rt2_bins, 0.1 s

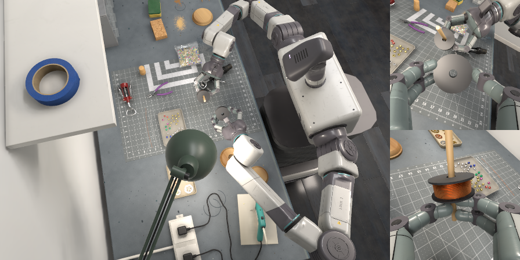R 527 -152 105, 54 61 -58, 83 -48 28, 2, tips 0 -12 129, 12 7 132, -12 7 132. L 479 -7 187, 9 -85 -52, -91 -27 30, 48, tips 0 32 146, 12 -33 147, -12 -34 146. Camera 699 396 1222, -8 -33 -94, -97 23 1

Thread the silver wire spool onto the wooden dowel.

0 128 128 128 128 128 128 255 128 128 128 128 128 128 128 128 128 139 122 136 120 132 135 188 128 128 128 128 128 128 128 128 128
